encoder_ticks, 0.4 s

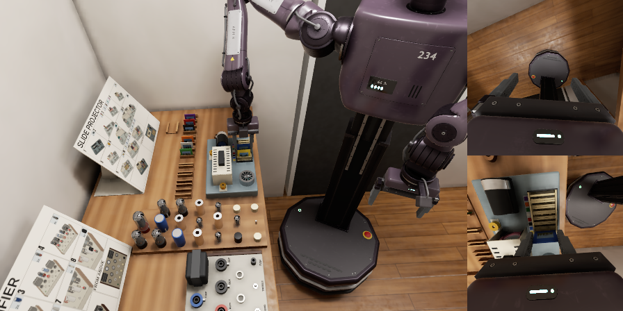R joints 42 116 -93 133 -41 -14 71, 170 -421 105, 0 1 -100, -48 87 1, 49. L joints 136 8 -143 136 -30 8 24, 305 97 197, 0 0 -100, 8 -100 0, 110. Torso joints 838. Base. Camera 866 -84 864, -60 -33 -73, -44 90 -4
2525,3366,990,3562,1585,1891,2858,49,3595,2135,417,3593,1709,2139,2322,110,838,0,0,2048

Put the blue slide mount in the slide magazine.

2518,3346,977,3547,1603,1880,2853,38,3595,2135,417,3593,1709,2139,2322,110,839,0,0,2048
